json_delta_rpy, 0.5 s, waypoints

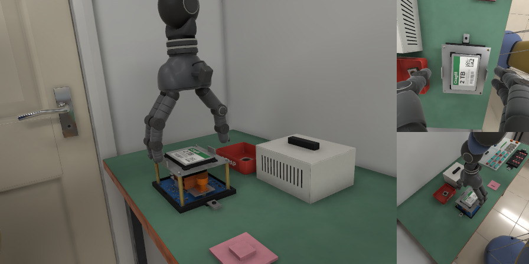R 551 76 109, 0 0 -100, -99 -12 0, 140, tips 0 -84 177, 15 79 178, -15 79 178. Camera 363 -451 277, 35 90 -25, 92 -38 -8

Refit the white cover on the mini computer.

{"arm": {"position": {"x": 178.1, "y": -72.0, "z": 30.1}, "rotation": {"roll": -0.1, "pitch": 0.0, "yaw": -0.1}, "grip": 0.96, "thumb": {"thumb_x": 0.0, "thumb_y": -1.9, "thumb_z": 0.1}, "index": {"index_x": 0.0, "index_y": 4.2, "index_z": -0.3}, "middle": {"middle_x": 0.0, "middle_y": 4.2, "middle_z": -0.3}}}
